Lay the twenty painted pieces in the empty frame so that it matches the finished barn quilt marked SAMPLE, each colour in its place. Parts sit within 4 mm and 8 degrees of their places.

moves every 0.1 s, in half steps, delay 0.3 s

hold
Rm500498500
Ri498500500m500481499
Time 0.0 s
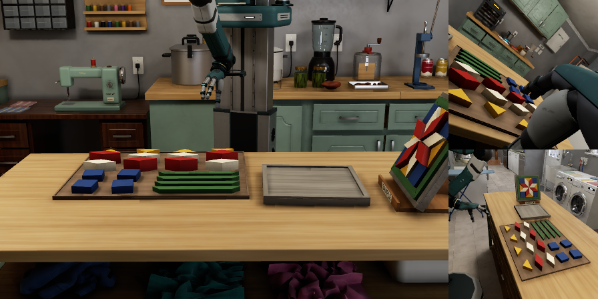C516 R487586717487588455467453418096t515488623i521606624m504606625e479490706

Ri496500500m500456485
Ri495500500m501444462
Rm502458456
Ri498500500m502481468
hold
Rm501498493
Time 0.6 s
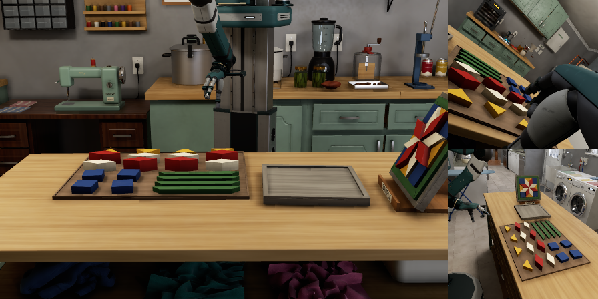C516 R487586717487588455467453418073t515488623i517605624m505548592e479490706

Rt500501500i499499500m500500495
R498500495503500499500t500511501i499489501
R495498485505500498500t500514501
R491494467510498497500t500515501i500485501
R485490448514498497500t500513500i500487500
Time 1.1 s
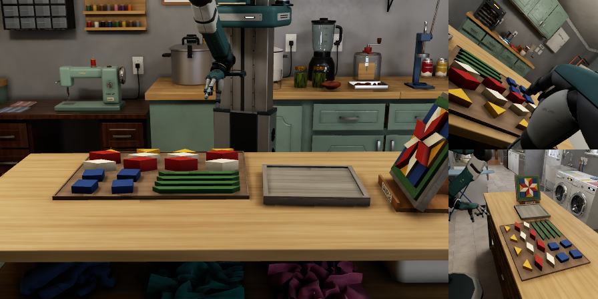C516 R487586717487589456466454418067t515491624i515602625m506544575e479489706

R477480430519498494500t500513500i500487500
R473466416524498492500t500512500i500489500
R472446413526498492500t500510500i501492500m500500499
R474426418526498492500t500503500i500496500m500499500
R478410430522498493500t500499500i500498500m500499500
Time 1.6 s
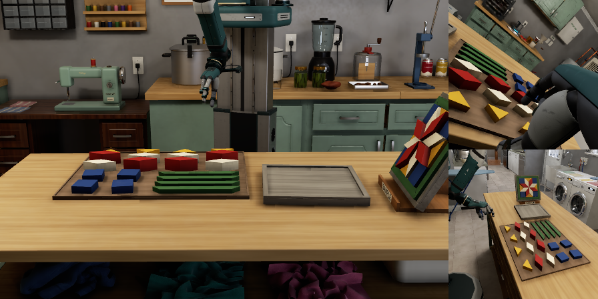C516 R483582702492595469466468411035t515512624i515581625m506544574e480463706

R482398444518498496500t501511498i501487498m500500498
R486392457516498497500t500501500i500498500m500501500
R488388462512498496500i500503500
R491384467510498497500
R491382471510498497500m500500501
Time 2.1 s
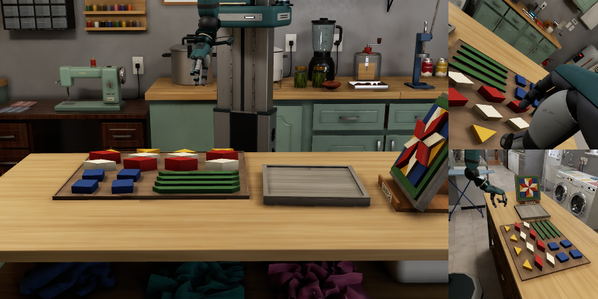C516 R478561685497599486467486407021t516520624i516570625m506543573e485428719

R492382476509498499500
R491384478507498498500
R493386478507500498500
R494390481507500498500
R495404483
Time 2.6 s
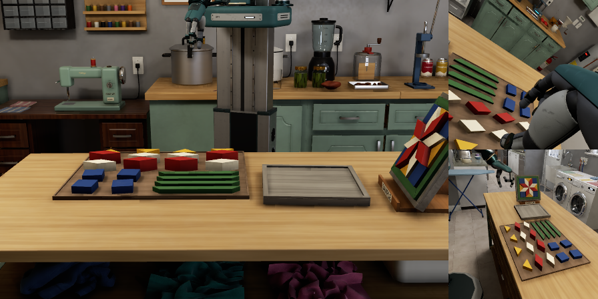C516 R475529678499600495468494405028t515517624i515577625m506544574e494402746

R496422488504500499500
R497442490
R498464493503500499500
R499482496
hold
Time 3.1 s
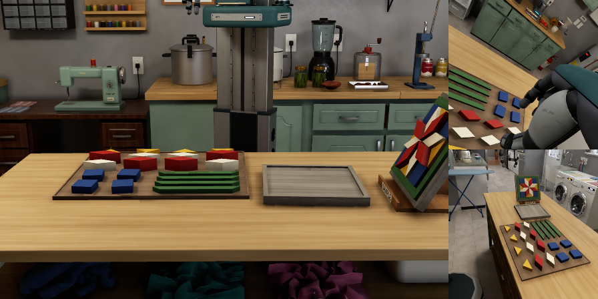C516 R474503674500600499468499405028t515517624i515577625m506544574e500394765

R500498500
hold
hold
R500504500
R500508500e500508500
R500516500e500516500
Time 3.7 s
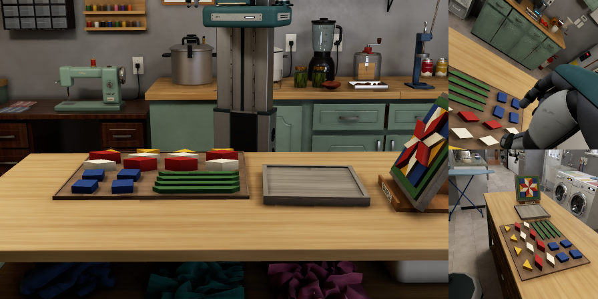C516 R474500673500600500468500405028t515517624i515577625m506544574e501393768

R499522502e499524502
R499530502e499532502
R500538500e500538500
R500544500e499542497
R498548499e498542495
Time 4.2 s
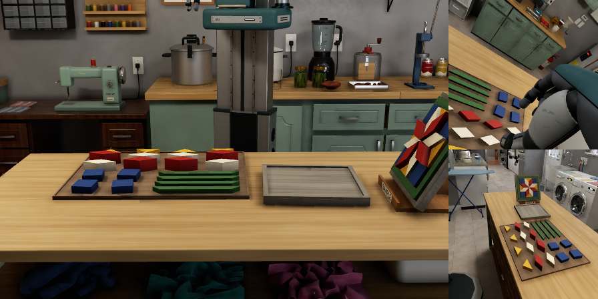C516 R474503673500600500468500405028t515517624i515577625m506544574e501396768

R498550499e498542493
R500544500e499542497
R500542500e500542500
R500540500e500542500
R500540500e500542500
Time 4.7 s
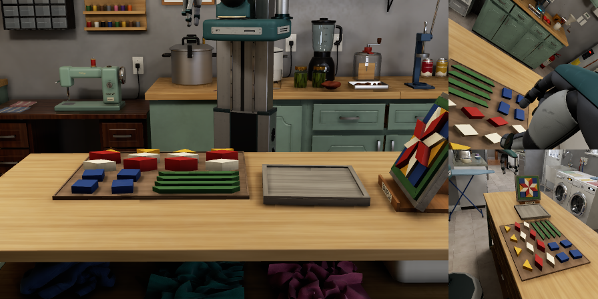C516 R474517673500600500468500405028t515517624i515577625m506544574e501410767

R500538500e501540503
R500540500e500540500
R500540500e500540500
R500542500e500542500
R500540500e501542503
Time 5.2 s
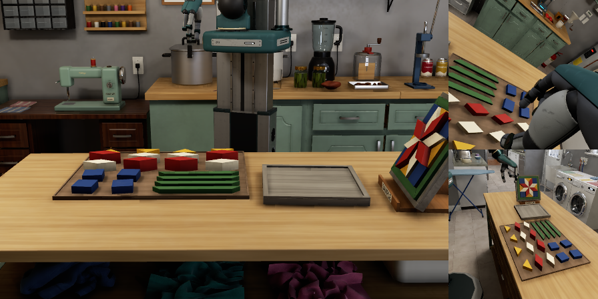C516 R474527673500600500468500405028t515517624i515577625m506544574e501419767

R500542500e500542500
R500540500e500542500
R500542500e500542500
R500542500e500542500
R499540502e499542502
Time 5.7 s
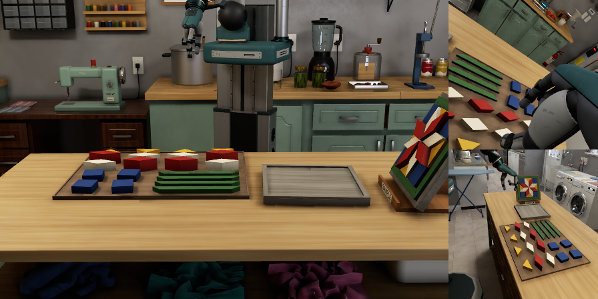C516 R474539673500600500468500405028t515517624i515577625m506544574e501432767

R499540502e500542500
R500540500e500540500
R500542500e499540497
R500540500e500540500
R500540500e500540500
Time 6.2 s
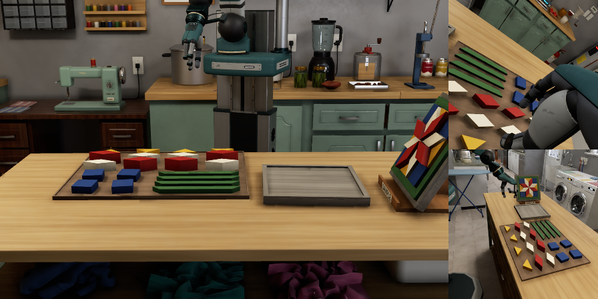C516 R474551673500600500468500405028t515517624i515577625m506544574e501444767

R500540500e500540500
R500540500e500540500
R500538500e499540502
R500538500e500540500
R500540500e500540500
